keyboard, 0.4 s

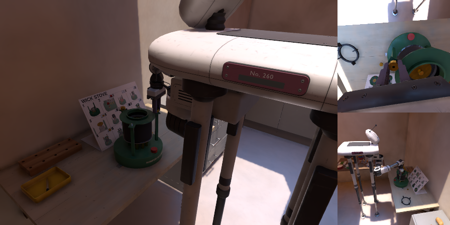R -47 482 1026, 0 100 0, -45 0 -89, 23. Base. Camera 725, 1 44 90, 100 -3 0

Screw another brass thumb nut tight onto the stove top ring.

> f1 e48 x23
